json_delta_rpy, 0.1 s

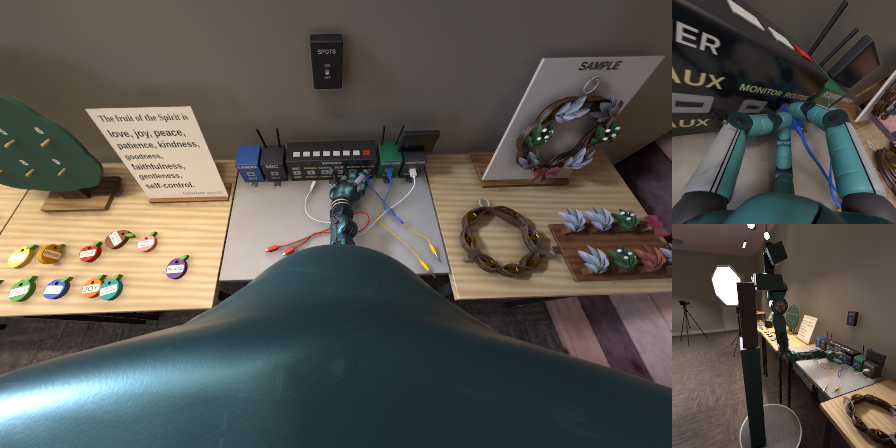R 612 -82 50, 82 -55 -14, -54 -84 10, 4, tips 0 2 144, 13 7 152, -13 7 152. Base. Head 1 64. Camera 93 2 717, 43 1 -90, 2 -100 0

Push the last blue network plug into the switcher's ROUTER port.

{"arm": {"position": {"x": -0.1, "y": 0.2, "z": 0.8}, "index": {"index_x": 1.0, "index_y": 0.6, "index_z": -0.6}, "middle": {"middle_x": -1.3, "middle_y": 1.8, "middle_z": -0.3}}}
